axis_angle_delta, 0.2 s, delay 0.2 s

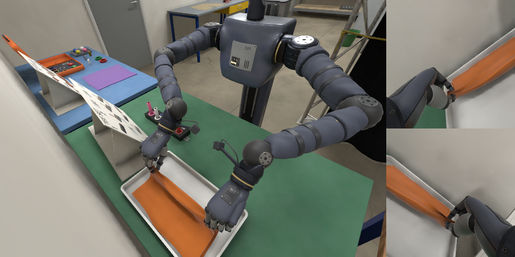R 717 62 888, 25 2 -97, 97 7 25, 0, tips 16 40 123, 16 58 125, 6 45 62, -10 43 56, -22 42 51. L 717 320 888, 25 0 -97, -97 0 -25, 0, tips 13 -38 124, 16 -56 125, 6 -45 62, -10 -43 56, -22 -42 51. Base. Camera 856 422 1401, -49 -54 -68, -69 72 -6

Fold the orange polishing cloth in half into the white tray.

right position: -3.7 0.1 -3.6; rotation: -0.04 0.96 0.27 5.4; thumb: 0.0 1.0 -0.4; index: 0.2 -1.3 -0.4; middle: 0.0 0.0 0.1; ring: 0.0 0.0 0.0; little: 0.0 0.0 0.0
left position: -3.7 0.0 -3.5; rotation: -0.03 1.00 0.01 5.2; thumb: 0.3 -1.3 -0.4; index: 0.2 1.2 -0.5; middle: 0.0 0.0 0.1; ring: 0.0 0.1 0.0; little: 0.0 0.0 0.0
base: 0.0 0.0 0.0
